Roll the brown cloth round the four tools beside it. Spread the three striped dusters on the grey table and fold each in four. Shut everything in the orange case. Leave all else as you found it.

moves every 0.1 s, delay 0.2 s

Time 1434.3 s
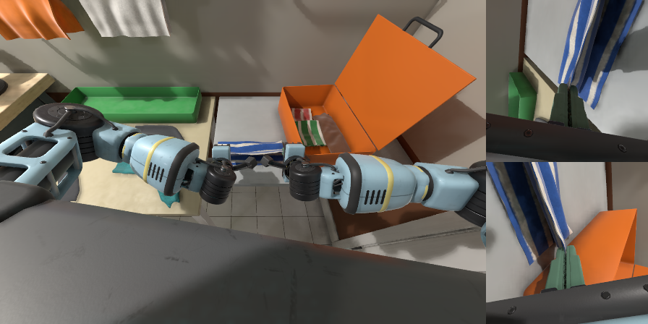C557 R537613335500557582499418557002e609560274 L484613334498558582501582442002e415559308 E509557

R500503494501499500500 L500502494
R500502496 L500502496
hold
L500500500
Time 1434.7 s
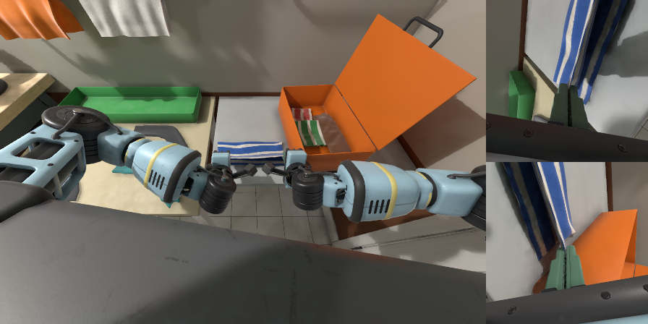C557 R537615332498556583499417556002e610561273 L484615331498556583501583444002e416560308 E509557

hold
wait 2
R500496502499500501500 L500496501
R500491504498500501500 L500492503498500500500
R500485507495500500500 L500486506495500500500
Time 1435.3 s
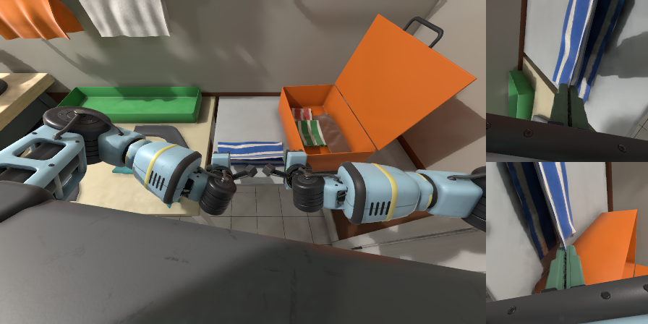C557 R537614332498556583499417556002e610561273 L484614330498556583501583444002e416560308 E509557

R500481509493500499500 L499481509493500500500
R499478512491500500500 L499478512492499500500
R499479514490500500500 L499479514491500500500e492478502
R499481517489500500500 L499481517489500500500
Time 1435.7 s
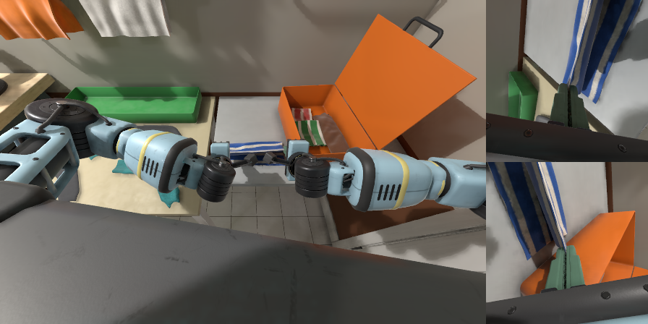C557 R537607336498564577499423564002e611554275 L484607334498563577501577437002e413554309 E509557

R499483519488500500500 L499483520488500500500
R498485520487500500500e489478511 L499485521488500500500
R498486521487500500500e488477511 L500486521488500500500
R498487522487500500500 L499487523487500500500
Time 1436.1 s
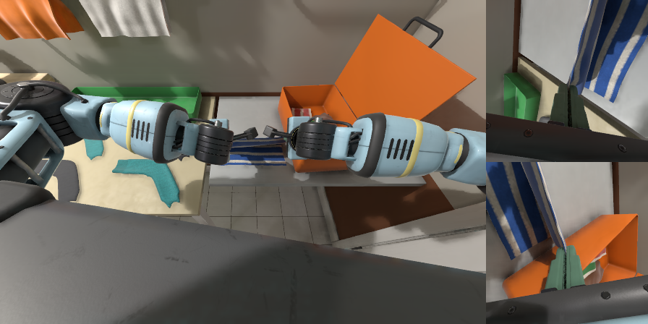C557 R537599344498576565499435576002e608545279 L484599342498575566501566425002e409546310 E509557

R499490522488500500500 L499490523488500499500
R499495522489500500500 L499494524490500499500
R498498523490499500500 L499498524491500499500
R498502524491499500500 L499500525491500500500
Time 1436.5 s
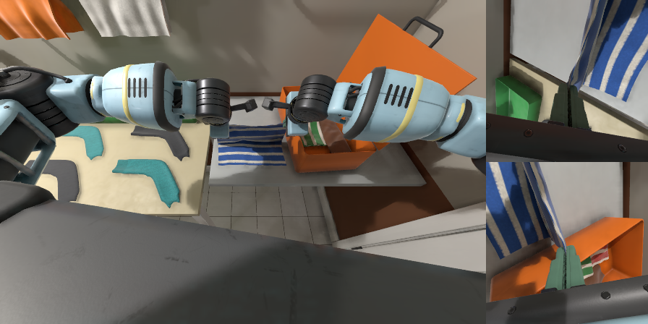C557 R536595354499586551499449586002e601539284 L484595352498586552502552414002e410542310 E509557

R499503524492500500500 L500502525492500500500
R499505522493501499500 L500504524493500500500
R499506521494501499500 L499506522495500500500e511499503
R499508519496501498500 L499508519497500500500e509500502
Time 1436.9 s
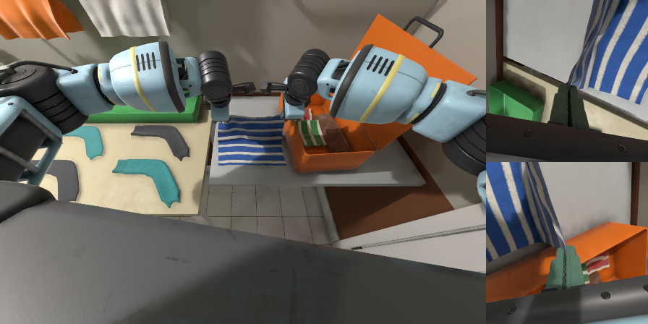C557 R536596364499592540498460592002e590539289 L483596363498591540502540409002e414541311 E509557

R500510517498501497500 L499509518498500500500e509503502
R500512516499501497500 L500511517e510505502
R500512516500501497500 L500512517499500500500
R499512515500501496500 L500512515
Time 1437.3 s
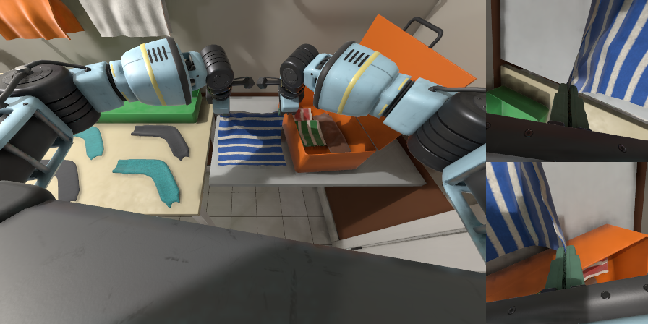C557 R536600372503593536498464593002e580541292 L483600371498593537502537407002e418542312 E509557

R499512513501502496500 L499512514501500499500
R499512512502502496500 L499511512
R500513510502502496500 L500512511502500500500
R500512509503502495500 L500512510503500501500
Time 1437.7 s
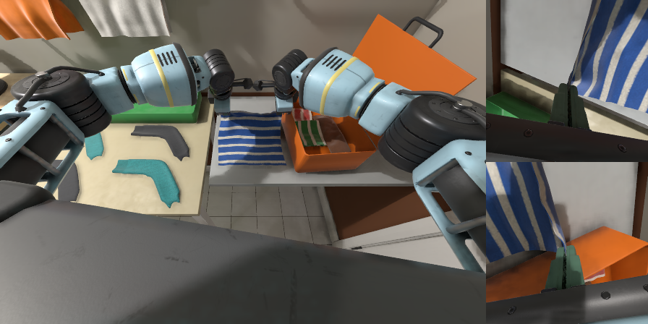C557 R535605379509592537498463593002e570544293 L483605378499593537502537407002e422545313 E509557

R500511509503502495500 L500512509503500500500
R500510506502501496500 L500510506503500500500
R500508503502501497500 L500508503
R500503499501501498500 L500503498
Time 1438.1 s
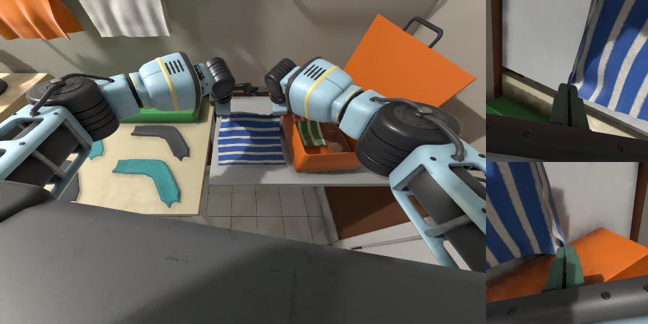C557 R535610382516590540498460592002e562547294 L483610381499591541502541409002e424548313 E509557

R500499494500501498500 L500499494
R501494490 L499495490
R502493487 L500494487
R502493486501500500500e523490499 L501493485
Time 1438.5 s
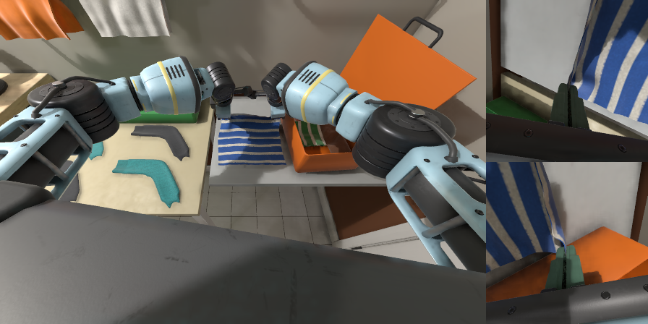C557 R535610380519589541498459591002e565547294 L483610379498591541502541409002e422548312 E509557

R501495485 L501495484501500500500
R501495484501500500500 L500497483
R501497483501500500500 L500498483501500500500e492496499
R501498483501500500500 L501499483502500500500
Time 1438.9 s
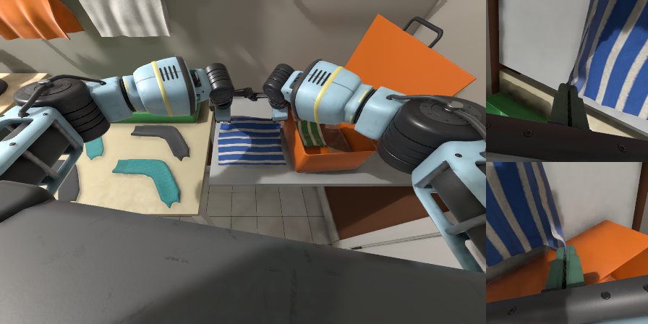C557 R536608373519589542498458591002e574543293 L483608372499590543502543410002e418547312 E509557

R501499484502500500500 L501499483503500500500
R501500484502500500500 L500501483504500500500
R501501484502500500500 L501501484506500500500
R501502485502500500500 L501502484508500500500
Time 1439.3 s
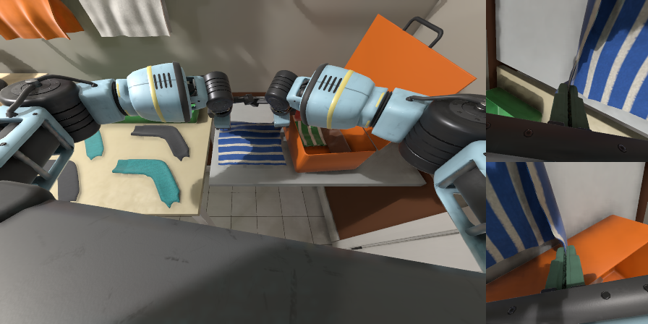C557 R536607366518588544498455589002e581542292 L483607365499588547502547412002e414547311 E509557

R500502485502500500500 L501502484508500501500
R501503485502500500500 L501503484508500501500
R501503485e509497497 L500503485507500500500
R501504486501500500500 L500504486505500500500
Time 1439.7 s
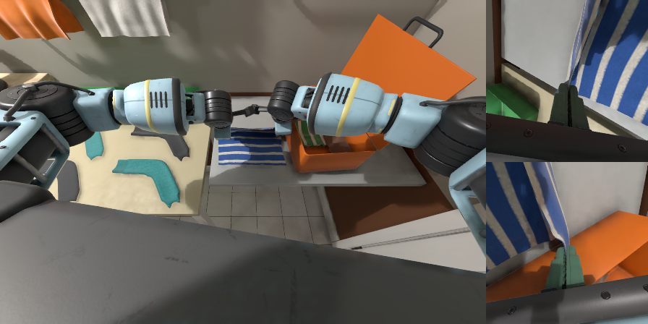C557 R536608359518586547498453588002e587542290 L484608358498582557501557418002e411549310 E509557

R500504487501500500500 L500505487504500500500
R501506488501500500500 L501507487
R501506489 L501506488501500500500
R500506489501500500500 L500505489
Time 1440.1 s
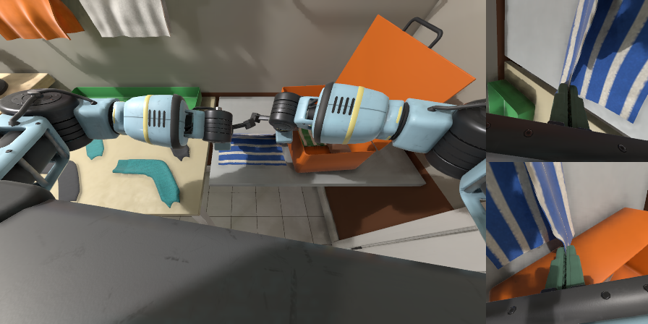C557 R537610353518586548498451587002e590542289 L484611352499579562502562421002e410551309 E509557

R500505489 L500505490501500500500
R501503492 L500504492
R501503495 L500503495
L500501498
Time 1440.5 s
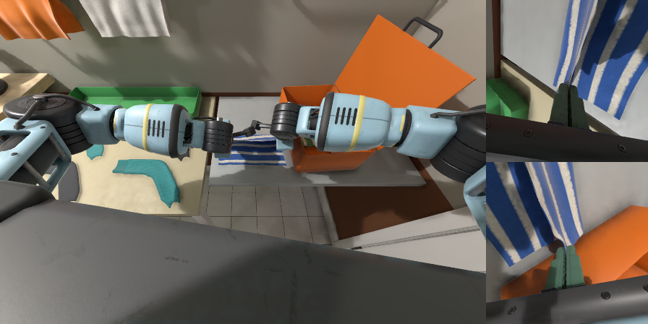C557 R537612349518585549498450587002e592544288 L484613347499578562502562422002e410553309 E509557

hold
R500500500501500500500 L500500500
hold
R500500500
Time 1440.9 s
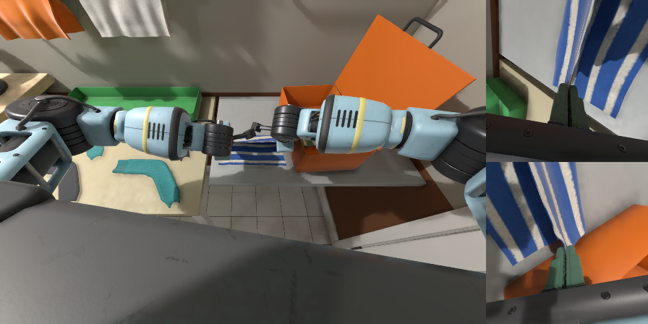C557 R537613348518585549498450587002e592544288 L484613347499578562502562422002e410553308 E509557

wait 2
R500501499 L500501499501500500500e501498501
R500502497 L500502497
R501504493 L501504494502500500500
R501505491501501499500 L500506492
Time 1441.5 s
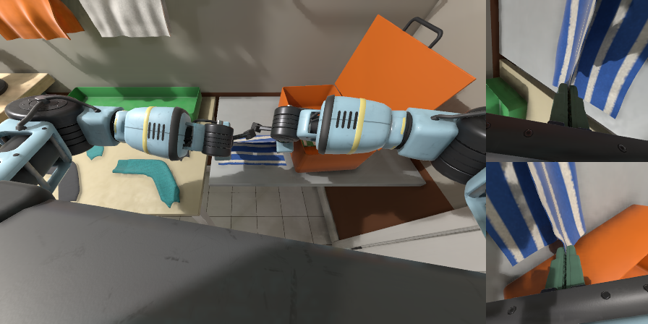C557 R537613348518585550498450587002e593544288 L484613346499578563502563422002e410553309 E509557

R501506489 L501507491502500500500
R500506489 L500507491502500500500
R501506489501500500500 L500507492503500500500
R501506490e503500499 L501506492
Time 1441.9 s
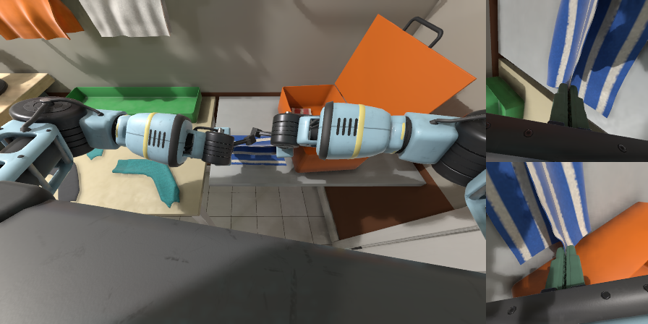C557 R537615344519584550498449586002e594546287 L484616343499576565502565424002e411555308 E509557

R501506490501500500500 L501506492502500500500
R500505491501500500500 L500506492502500501500
R500505491501500500500 L500505493502500500500
R501505491 L501505493502500500500
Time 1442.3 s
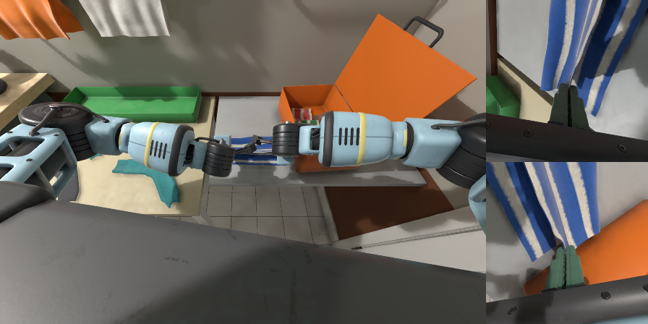C557 R538617339519584551498448586002e595546286 L484618339498574567501567426002e412558308 E509557

R501505492501500500500 L501504494502500500500
R500505493502500500500 L501504494502500500500
R500504494 L500504495
R500503495501500500500 L500503496501500500500
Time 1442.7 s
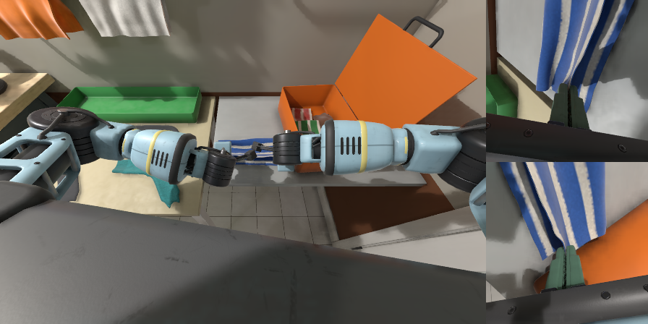C557 R538620335519583552498447585002e596548286 L485620337499572569501569428002e412560307 E509557

R500502497 L500502497501500500500
L500502498
hold
R500500499
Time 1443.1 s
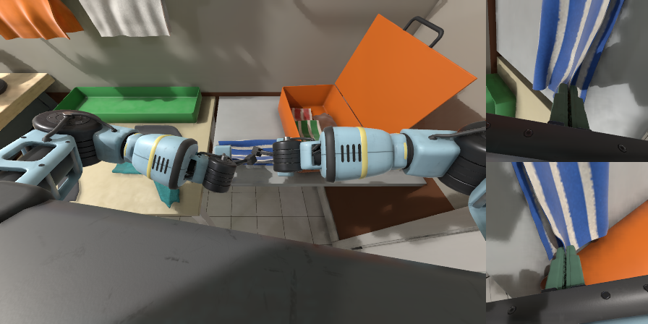C557 R538621333519582554498446584002e596549285 L485621335498571570501570429002e413561307 E509557

hold
R500500500
hold
R500500500501500500500
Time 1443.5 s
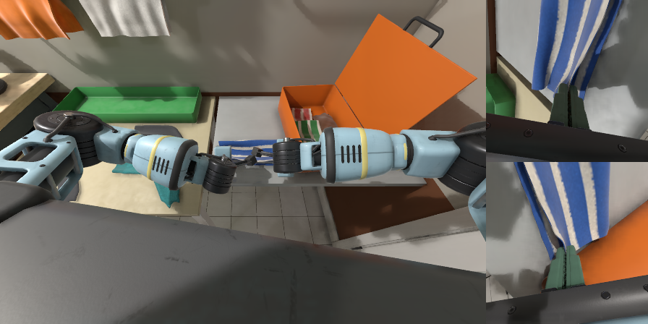C557 R538621333519582553498446584002e597549285 L485621335498571570501570429002e413561307 E509557

R500500500
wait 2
L500500499
L500500498501500500500
R500500499 L500500497
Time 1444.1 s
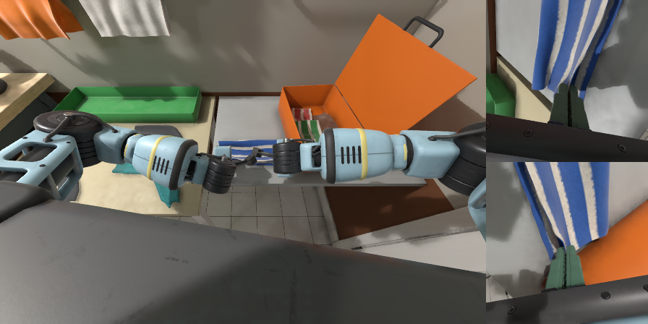C557 R538621333519582554498445584002e597549285 L485621335498571570501570429002e413561307 E509557

R500501498 L500501496501500500500e503498501
R501501497 L500501496e503499501
R501501497 L500501496501500500500
L500501496
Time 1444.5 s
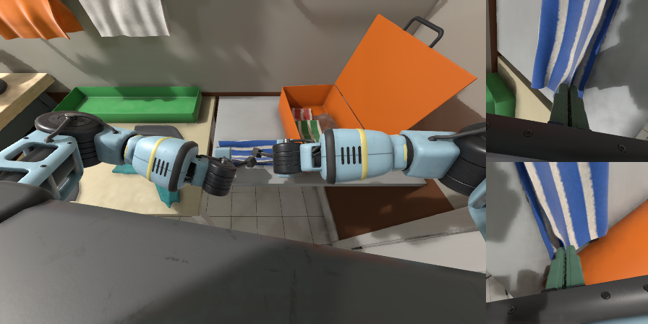C557 R538621333519582554498445584002e597549285 L485622334498570571501571430002e413561307 E509557

R499500499
L500501499
hold
L500500500
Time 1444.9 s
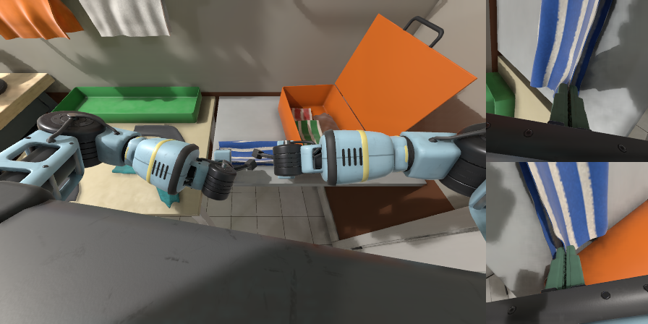C557 R538621332519582554498445584002e597549285 L485622332499570572502572430002e413562307 E509557

hold
hold
R500500500500500500512 L500500500501500500512
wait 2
L500499500
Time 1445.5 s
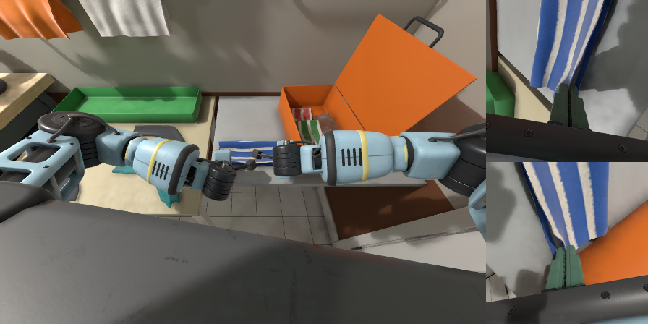C557 R538621332519582554498445584014e597549285 L485622332498569572502572431013e413562307 E509557

hold
L500499500
R500499499 L500499499
hold
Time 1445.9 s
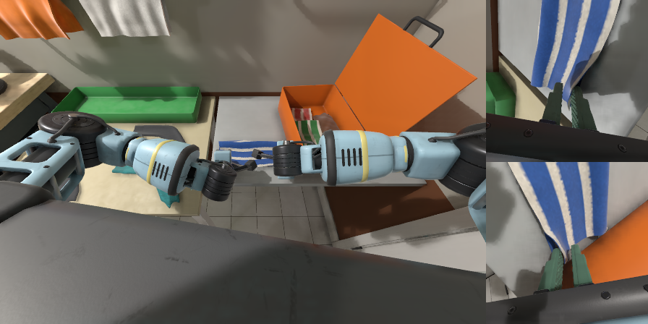C557 R538621332519582554498445584014e597549285 L485622332498569572502572431014e413562307 E509557

L500499500
R501499500 L500499500
hold
R500499498 L500499498499500500500
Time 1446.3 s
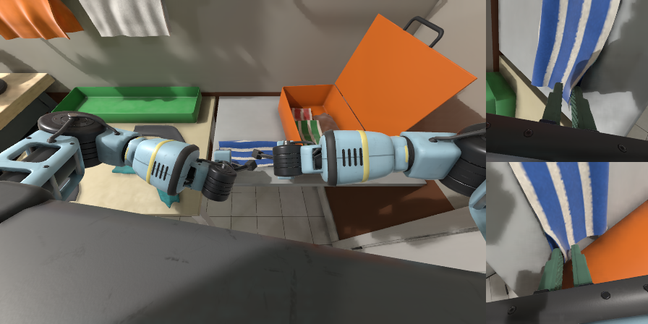C557 R538621331519582554498445584014e597549285 L485621332498569572502572431014e413562307 E509557

R500499496499500500500 L500499496
R500497495 L501498493499500500500
R500496494499500499503 L501498492499500500503
R500496492 L500496492498500500500
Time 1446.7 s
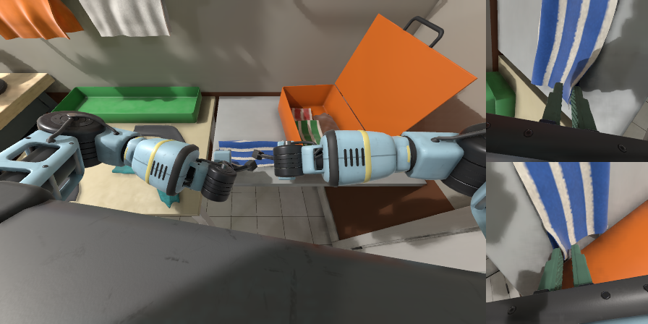C557 R538620330519582553498446584014e598548285 L485621330499570571502571430014e414562307 E509557

R499495492499500500500 L500495491497500500500
R499493492 L501493490496500500500
R499491491500501500504 L502491491496500500505
R498490490501500501500 L503489493495500500500
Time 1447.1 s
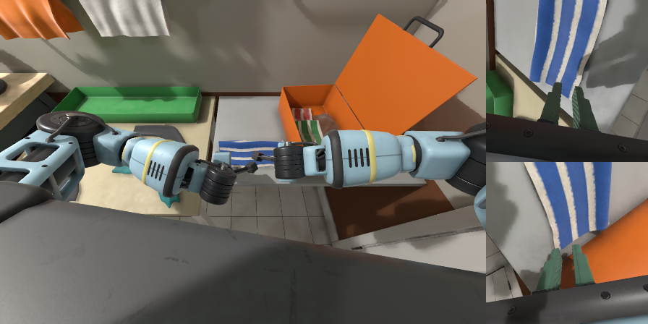C557 R538618327519583552498447585017e598547285 L485618326499573568502568427017e413562307 E509557

R497488489501499501503e503492499 L503487495494500500506
R496486488502499501500e503491500 L504485496494500500500
R495485487502499502500e504493499 L504484498493500500500
R496488489501499502500e503496499 L503487499494500500500
